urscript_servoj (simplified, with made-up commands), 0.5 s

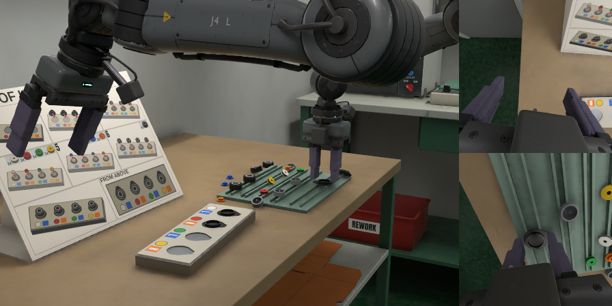R joints -35 12 21 101 -49 -61 -53, 172 -383 36, 0 0 -100, 100 -5 0, 37. L joints -34 13 0 133 0 -74 0, 326 295 228, 42 11 -90, -12 -98 -18, 94. Torso joints 691. Base. Camera -308 916 430, 47 -85 -24, -87 -49 0
right: servoj([-0.6169, 0.2037, 0.3711, 1.7685, -0.8591, -1.0691, -0.9310])
right: rq_move(154)
left: servoj([-0.5997, 0.2223, -0.0016, 2.3293, 0.0045, -1.3001, 0.0045])
left: rq_move(0)
set_torso([0.691])
set_base([0.000, 0.000, 0.0000])

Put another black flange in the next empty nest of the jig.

right: servoj([-0.6165, 0.2153, 0.3521, 1.7496, -0.8253, -1.0531, -0.9474])
right: rq_move(254)
